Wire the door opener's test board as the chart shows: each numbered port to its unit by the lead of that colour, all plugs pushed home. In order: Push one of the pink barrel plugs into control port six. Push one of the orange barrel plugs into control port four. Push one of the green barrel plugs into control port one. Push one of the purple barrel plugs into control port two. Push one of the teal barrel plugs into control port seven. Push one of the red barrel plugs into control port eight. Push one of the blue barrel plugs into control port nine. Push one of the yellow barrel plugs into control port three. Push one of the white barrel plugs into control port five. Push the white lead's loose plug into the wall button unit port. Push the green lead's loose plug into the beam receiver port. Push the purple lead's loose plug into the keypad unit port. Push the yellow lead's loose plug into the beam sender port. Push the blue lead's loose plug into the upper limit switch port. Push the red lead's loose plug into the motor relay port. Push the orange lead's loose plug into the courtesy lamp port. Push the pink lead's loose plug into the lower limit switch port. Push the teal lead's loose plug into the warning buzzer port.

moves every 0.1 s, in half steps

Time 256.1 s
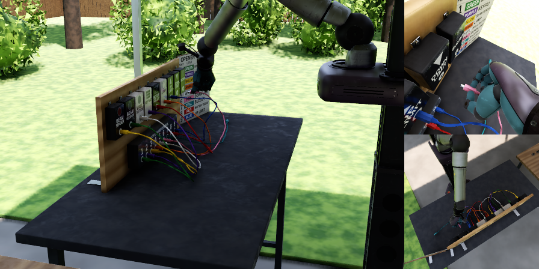C518 R490619739468595496528514595000t519535606i519556607m506545563r490543556l478542551e541505662

R462510518500510500500
R479504508501506502500t501512494i502488493m500500499
Rt501507497i502492496l500500499
hold
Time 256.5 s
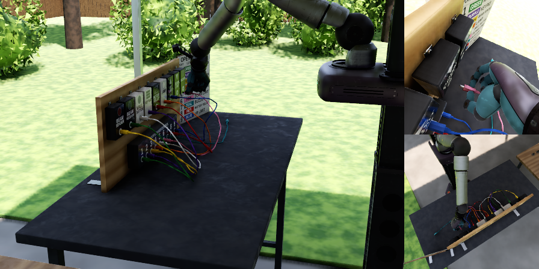C518 R486620740467594497531514594001t519535606i521556608m506545562r490543556l478542550e539510663

Ri499492495
Rl501500501
hold
hold
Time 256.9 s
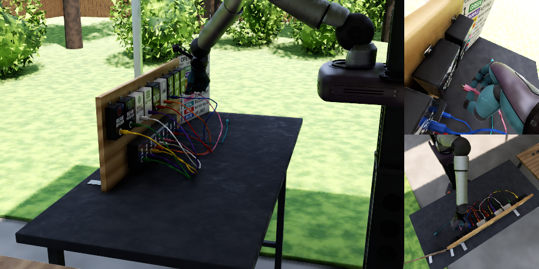C518 R486620740467594497531514594001t519534606i519556608m506545562r490543556l478542551e539510663

R504500499
hold
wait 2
R488498502501500502500
R474498505501498504500
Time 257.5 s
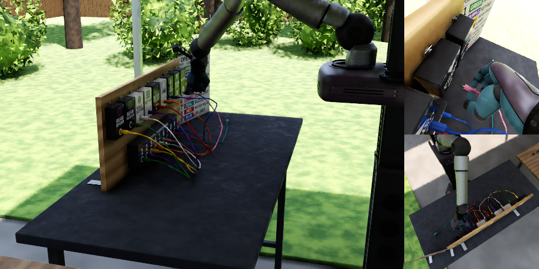C518 R485620740467594497531514594001t519534606i519556608m506545562r490543556l478542551e539510663

R470498507
R476498505
R484498504499500503500
R488498502
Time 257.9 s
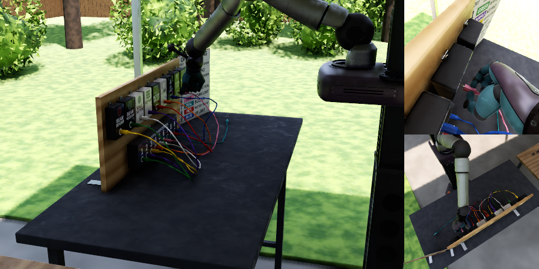C518 R480620741466594497530514594001t519534606i519556608m506545562r490543556l478542551e538512664

R492498503
R492498503
R492498503t501509496m500500501
R492498501t501511495i502490494
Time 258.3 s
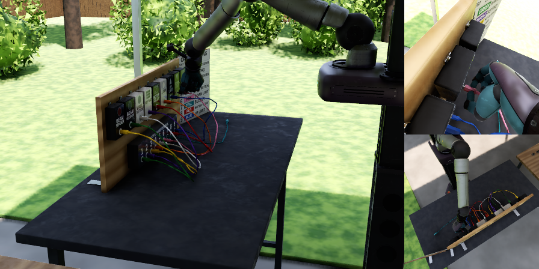C518 R479620742466594497530514594001t518535606i519556608m506545562r490543556l478542551e538513665

R490498502t501512494i502488493
R487498500t502514493i503487492
R485498501t502515492i502485490
R484496497t503517491i501483488
